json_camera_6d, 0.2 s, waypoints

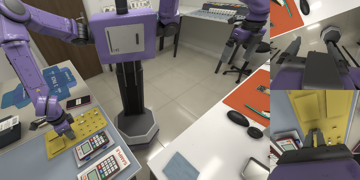R -306 211 598, 7 74 67, -57 -52 64, 16. L 446 -143 556, 7 74 67, -99 13 -3, 94. Base. Camera 559, -7 -74 -67
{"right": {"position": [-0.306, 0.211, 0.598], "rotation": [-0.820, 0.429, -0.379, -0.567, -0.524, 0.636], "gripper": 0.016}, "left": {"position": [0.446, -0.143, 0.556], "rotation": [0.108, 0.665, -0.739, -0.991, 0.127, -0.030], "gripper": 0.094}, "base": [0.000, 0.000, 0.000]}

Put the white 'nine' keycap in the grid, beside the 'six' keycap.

{"right": {"position": [-0.306, 0.211, 0.598], "rotation": [-0.820, 0.429, -0.378, -0.567, -0.524, 0.636], "gripper": 0.010}, "left": {"position": [0.446, -0.143, 0.556], "rotation": [0.108, 0.665, -0.739, -0.991, 0.127, -0.030], "gripper": 0.094}, "base": [0.000, 0.000, 0.000]}
